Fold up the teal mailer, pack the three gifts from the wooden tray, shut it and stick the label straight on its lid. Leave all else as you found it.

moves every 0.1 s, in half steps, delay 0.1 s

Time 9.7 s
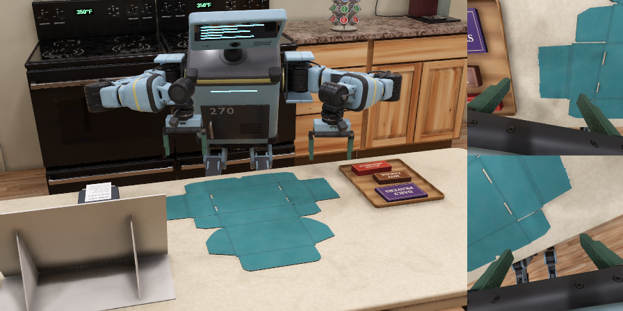C524 R458673648500600500400500502110e386629674 L575676638499600500400499503110e631631691

hold
R500494500e502508498 L500494500e496508496
R500480500e506514498 L500478500e496514496
R500464500e510508499 L500462500498500500500e494510496
R500452500498500500500e512496499 L502452500e490502495
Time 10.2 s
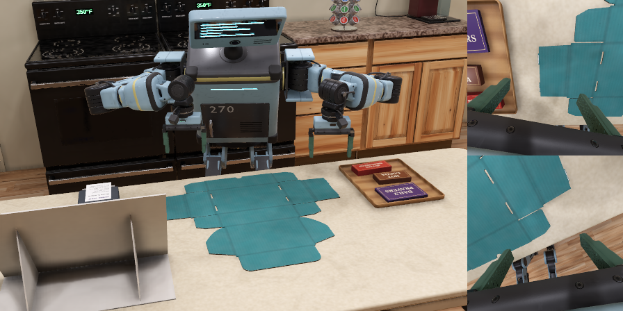C524 R458669648501600500400501502110e386630674 L574672638499600500400499503110e630633691

R500446500e512490499 L500448500e487500491
R500454500e510486499 L500454498e487496491
R500468500e508486501 L500466498e490492495
R500470500e508486501 L500470500e488494497
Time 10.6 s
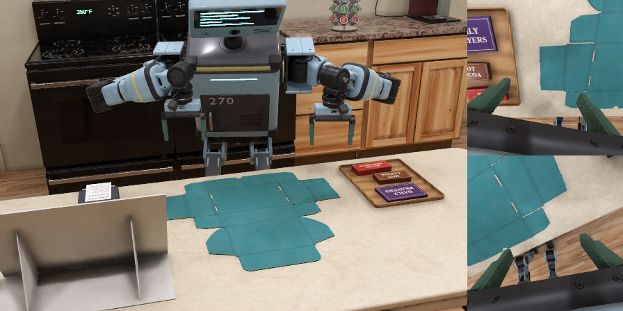C524 R458659648501600499400501502110e389628673 L574662638499600500400499503110e628633690

R500476500502500500500e508488503 L500476500e488498499
R500492500e506502502 L500492500502500498500e488510497
Le494510496
L500502500500500500500
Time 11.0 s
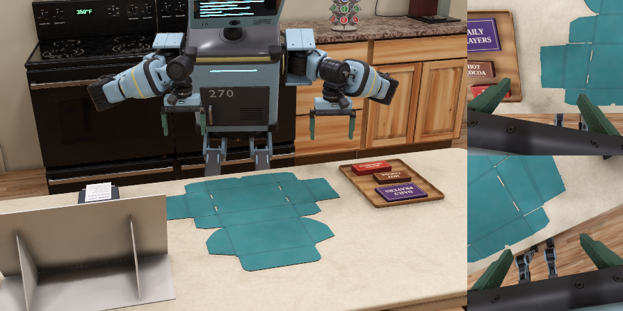C524 R458655648501600500400501502110e390627674 L575658638499600500400499503110e626632689

hold
hold
B500499501
B500495509
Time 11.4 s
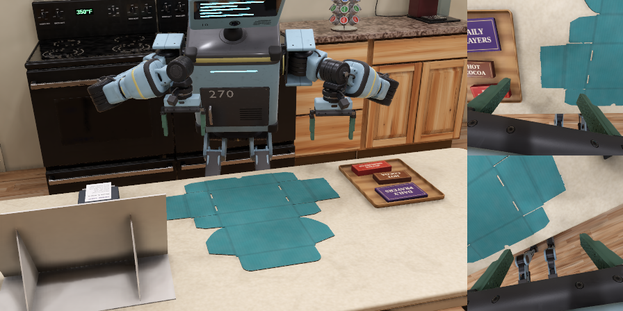C524 R458655648501600500400501502110e390627674 L575658638499600500400499503110e626633689

B500487523
B499479537
B499473546
B500471549
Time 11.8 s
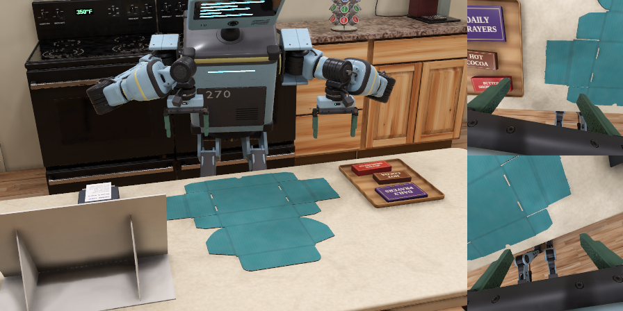C524 R461655645501600500400501494110e391627667 L578658645499600500400499495110e625633697

B500472548
B500476542
B500482531
B500491516
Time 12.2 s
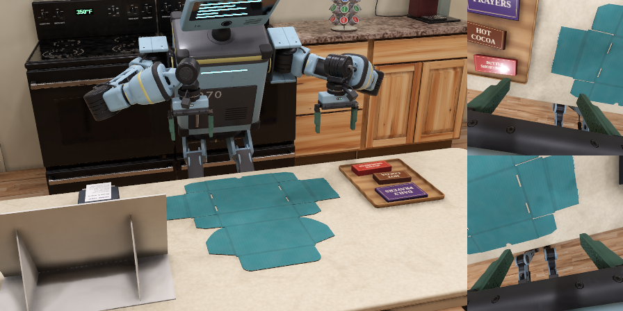C524 R465655641501600500402501480110e393627653 L581658657499600500402499481110e621633716

hold
hold
hold
R498500500 L498500500
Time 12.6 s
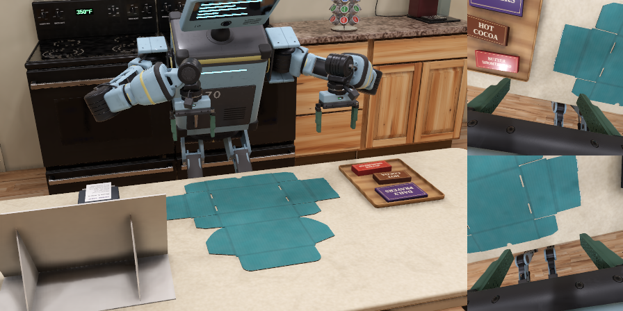C524 R466655641501600500402501479110e394627650 L582658658499600500402499480110e619633719

hold
hold
hold
R509488537527518486460e480482506 L470534472482512473490e490496479
R518474577556534474460e461476513 L438564445462526447500e474506452
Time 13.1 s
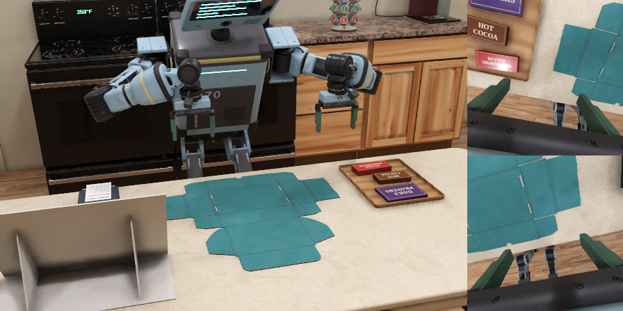C524 R466655641501600500402501479110e394627650 L582658658499600500402499480110e619633719

R517456587570544470460e459492517 L413564441449542444500e468508446
R517438585574544474460e463512517 L402552447446554456500e466516454
R518420577577544478460e465518519 L387538463450564472500e473526468
R515404565579542482460 L372528476457574485500e478532480
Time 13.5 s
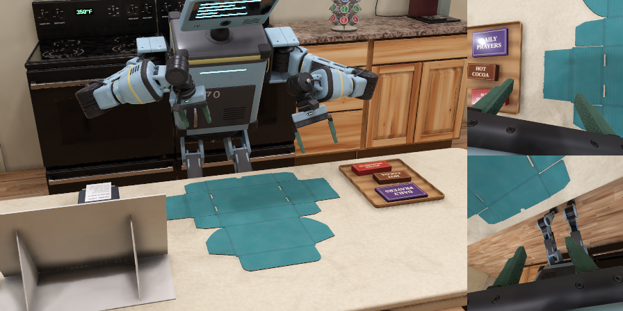C524 R470646658526587541403522513057e386625654 L565671647529588463405532502100e613635709

R506390550581540486460 L364514475468582497500e483532489
R499382538583538489471e466522523 L369508466480586504500
R496378522580534492500e468518523 L407516443506580504500
R491380509576530494500e468510523 L454532421530568498500
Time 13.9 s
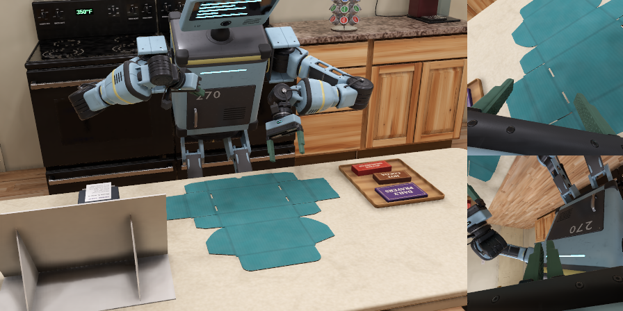C524 R472623670551548571416511553000e379629658 L537675641501574433421542545100e609641706

R483378493578528494500e462506527 L473546432547558490500
R474372480584528495500e454500534 L471560464561554479500
R467372464586528495500e451496538 L477554494564548469500
R462376451586530495500 L493538511563544461500
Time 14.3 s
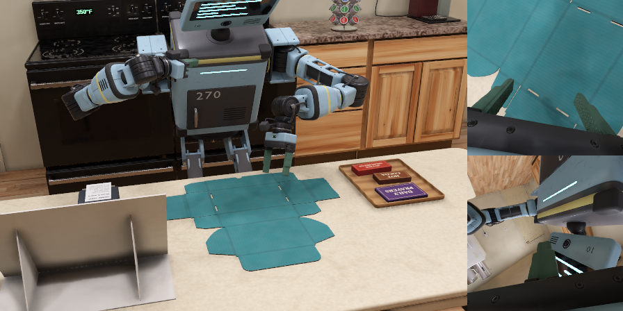C524 R468596669568503573429478567000e371630664 L528686628483592466454523586100e600634694

R461390437584532497500 L501518514546532466500
R458404423586534497500 L501502508521514484500
R459430413582538500500 L502500502
R464460404578544502500
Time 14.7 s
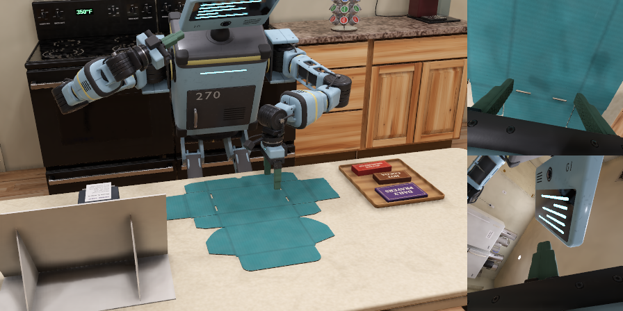C524 R459573655582463543443439555000e359628674 L527691630500600500478500598100e585631682

R468492394577550504500
R469524388575552506500
R471554388575550508500
R474578392577548506500
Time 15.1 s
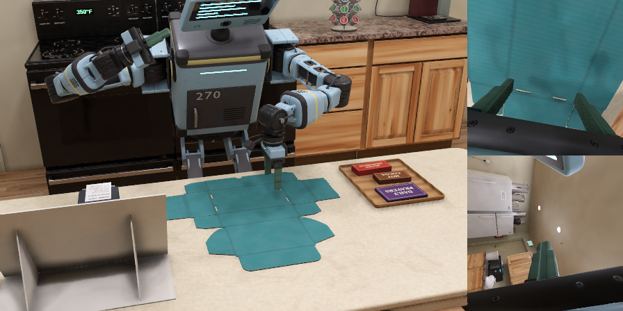C524 R452570633589456487461413529000e349623687 L527691630500600500478500598100e585631682

R478596399578542500500
R481610407582538496500
R488620423582534492500
R495630438583532489500
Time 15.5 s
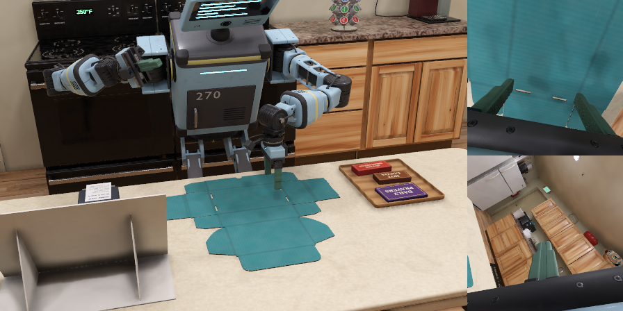C524 R447590611578479441464408485000e347619692 L527691630500600500478500598100e585631682

R503638456583528488500
R506640471583528486500
R511642487583530488500
R516644503583530488500
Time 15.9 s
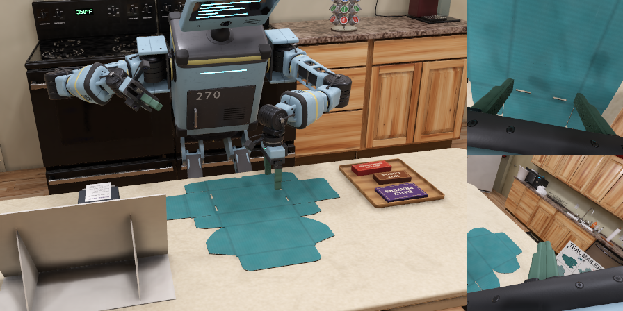C524 R447619601562517423448436444000e350622687 L527691630500600500478500598100e585631682

R518644521583532489500
R517644539582534496500
R516636557580536502500
R516630571581538506500e545522454
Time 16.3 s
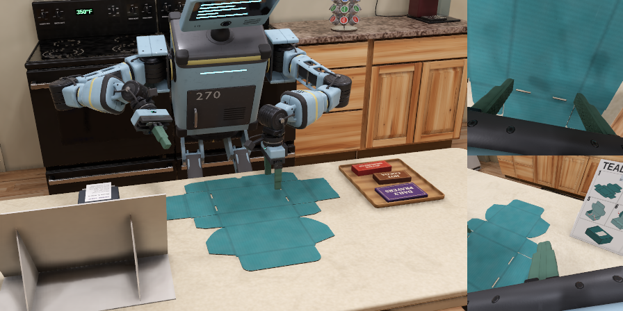C524 R451651605547559434428482433000e357628677 L527691630500600500478500598100e585631682

R511622587577542512500e549516454
R504612602576542520500
R495596615573542530500
R488578623567542541500e559522457
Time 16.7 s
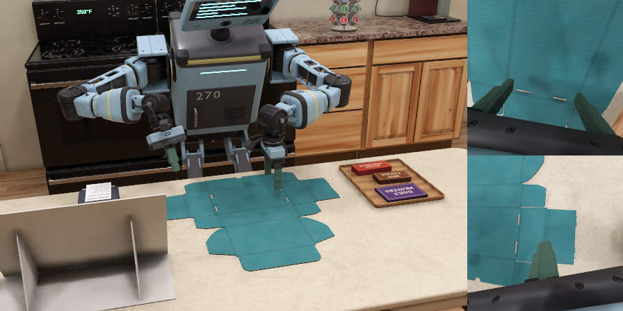C524 R453678624525592468411509456000e367633668 L527691630500600500478500598100e585631682

R487550593549530534500e548508466
R493520541521514516500
R496502506504504504500
hold
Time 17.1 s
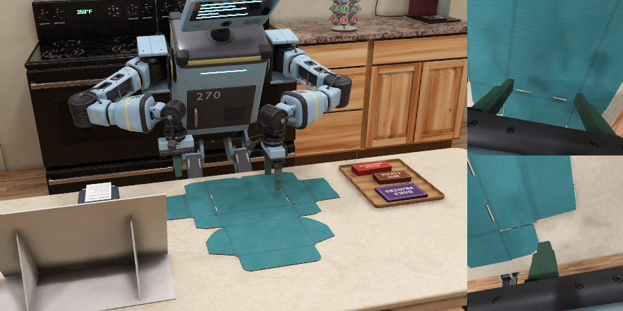C524 R451689643500600499402500478000e376636661 L527691630500600500478500598100e585631682

hold
R502500500
R502510500 L500508500
R502546502 L502538500
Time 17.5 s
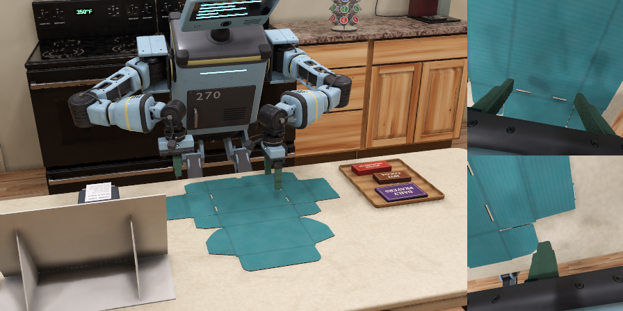C524 R451689643500600500402500478000e376635661 L527691630500600500478500598100e585631682

R504576502 L504564500
R504566502 L504558500
R504540500 L504538498
R506520502 L502526500
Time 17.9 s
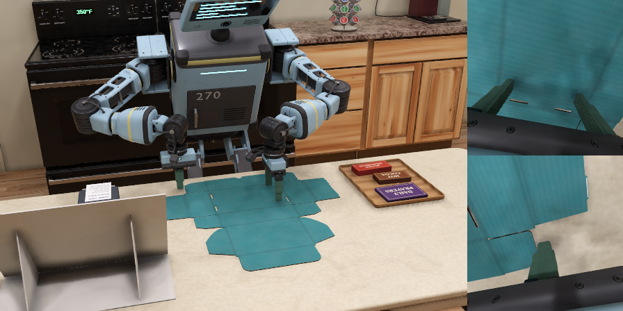C524 R452702643500600500402500478000e377641662 L528702630500600500478500597100e585636683

R508510501 L500522500
R514504503 L500520502
R516504503
R512504503 L500520502
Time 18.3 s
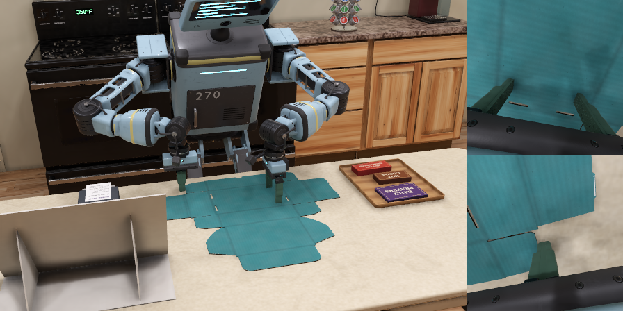C524 R453703643500600499402500478000e378643662 L528703630499600500478500598100e584638683

hold
hold
R510496501
R510490501
R510480501
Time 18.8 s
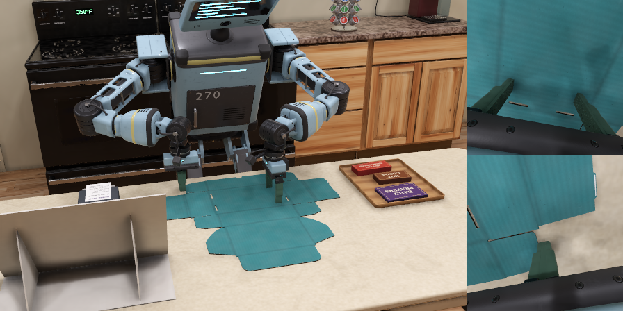C524 R454703644499600500402499478000e379643661 L528703630500600500478500598100e584638683

R512472501
R516464501502500496500e503482492
R522460502501500492500e505480492
R532458503503500488500
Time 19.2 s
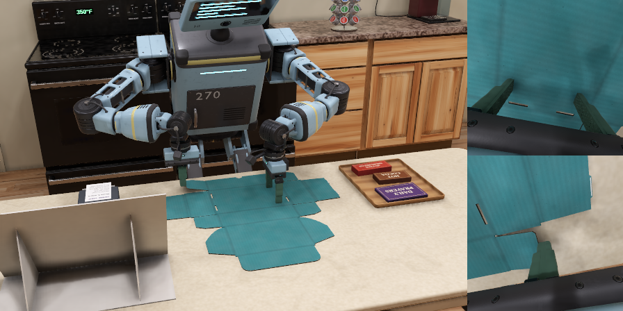C524 R454698644499600500402499479000e379640660 L528703630500600500478500598100e584638683

R541458507503500486500
R551464508504500480500
R559474509506500475500
R563486511506500473500
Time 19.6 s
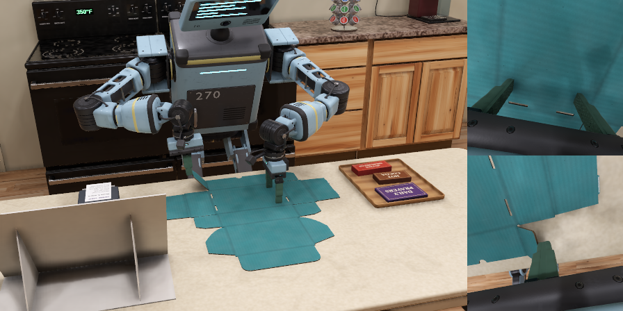C524 R462688646509600502403509479000e381638659 L528703630500600500478500598100e584638683

R563494513506500473500 L500520502500500498500
R563506511506500473500
R563518511506500471500
R557530510504500476500e510528505
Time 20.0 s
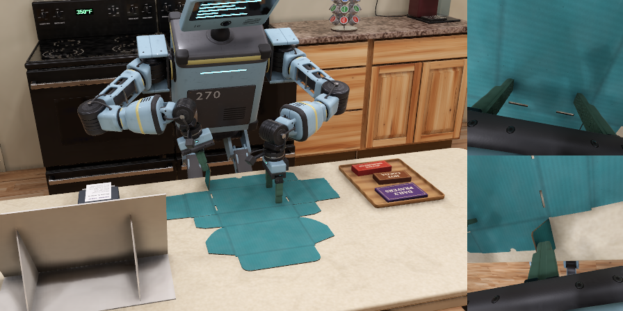C524 R475687648528596507406529480000e384642658 L528703630500600500478500598100e584638683

R549540510505500482500
R539544507503500490500
R529542506
R516538503
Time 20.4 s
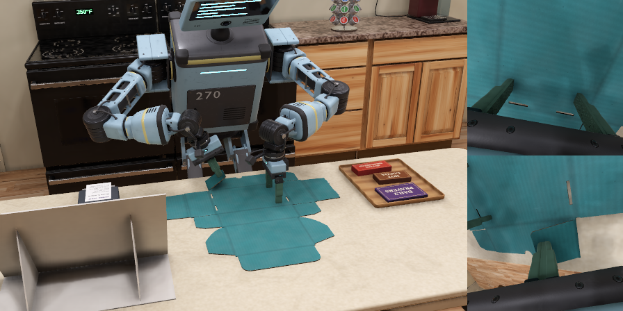C524 R486695651541591510411542481000e388649659 L528703630500600500478500598100e584637683

R508534499
R502520498
R498508498
R490486497497500510500
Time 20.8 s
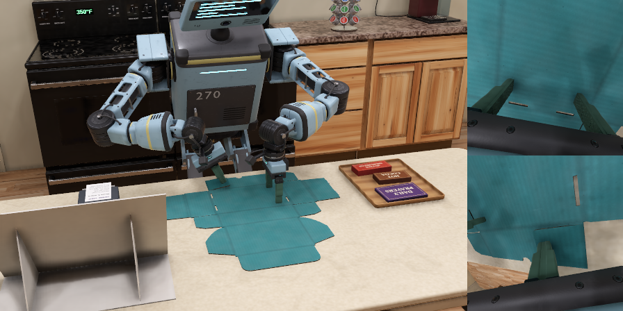C524 R488700651541591509412542481000e389652660 L528703630500600500478500598100e584637683

R479460494496500520500
R461442489494500525500
R443444484494500529500
R428458482495500533500
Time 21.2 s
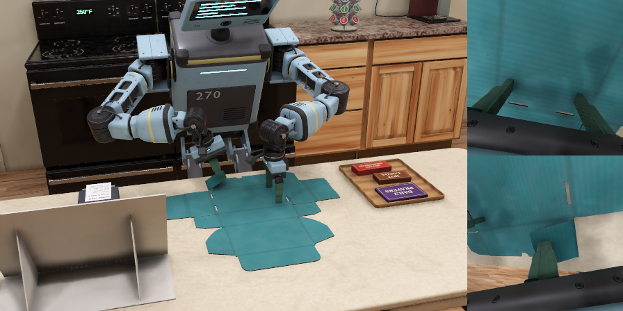C524 R484693650530595506407531479000e390646657 L528703630500600500478500598100e584637683

R424476474494500531500e483454493
R435496443496500520500
R453510409497500512500
R470518394499500508500
